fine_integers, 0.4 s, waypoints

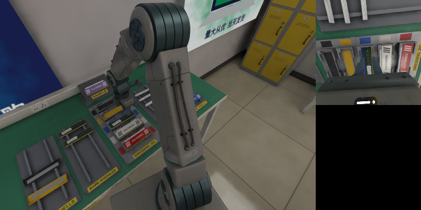R 502 39 62, 0 0 -100, -97 -24 0, 22. Base. Camera -7 116 674, 59 -29 -76, -44 -90 0
50235,3917,6185,24695,-19387,66,2209,0,0,0

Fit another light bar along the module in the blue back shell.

53994,-11375,5733,24664,-19402,27,2209,2,-1,-1
